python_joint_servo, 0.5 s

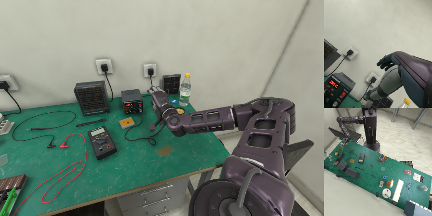R joints 86 100 -110 122 145 58 -60, 473 -467 199, 75 -40 -53, 47 -24 85, 69, tips 13 -2 104, 18 80 105, 4 81 106, -10 81 102, -24 81 89. Torso joints 555. Base. Head -54 36. Camera 122 -56 544, 47 -66 -58, -81 -59 2
arm.servo_j([1.495, 1.741, -1.924, 2.129, 2.537, 1.010, -1.042])
arm.gripper.move(0.069)
arm.move_thumb(0.013, -0.002, 0.104)
arm.move_index(0.018, 0.080, 0.105)
arm.move_middle(0.004, 0.081, 0.106)
arm.move_ring(-0.010, 0.081, 0.102)
arm.move_little(-0.024, 0.081, 0.089)
torso.move(0.555)
base.move(0.000, 0.000, 0.000)
head.move(-0.937, 0.624)

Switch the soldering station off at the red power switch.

finish()
